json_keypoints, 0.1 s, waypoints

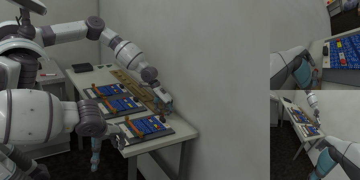R 297 -532 195, 0 0 -100, 83 56 0, 119, tips 21 -14 152, 30 130 154, 6 130 155. L 812 -75 6, 1 0 -100, -52 85 0, 9, tips 24 -38 133, 26 -79 135, 9 -54 93. Base. Camera 41 -1286 824, 39 82 -42, 91 -42 2
{"right": {"points": [296.3, -532.4, 314.8, 239.3, -571.1, 194.5, 354.1, -492.8, 195.2], "thumb": [21.3, -13.6, 151.9], "index": [29.9, 129.6, 153.6], "middle": [5.8, 130.3, 154.5]}, "left": {"points": [811.1, -74.4, 125.8, 804.3, -62.5, 5.8, 819.2, -86.9, 5.9], "thumb": [24.2, -37.8, 132.8], "index": [26.3, -79.2, 135.4], "middle": [8.9, -54.3, 92.5]}, "base": [0.0, 0.0, 0.000]}

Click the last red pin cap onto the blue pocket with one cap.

{"right": {"points": [297.1, -531.6, 315.8, 240.1, -570.3, 195.5, 354.9, -492.0, 196.1], "thumb": [21.2, -13.5, 151.9], "index": [30.0, 129.5, 153.6], "middle": [5.7, 130.2, 154.5]}, "left": {"points": [813.4, -73.5, 121.8, 806.9, -61.6, 1.7, 821.9, -85.9, 1.9], "thumb": [24.1, -36.6, 133.2], "index": [26.3, -79.1, 135.4], "middle": [8.9, -54.4, 92.0]}, "base": [0.4, 0.1, -0.001]}
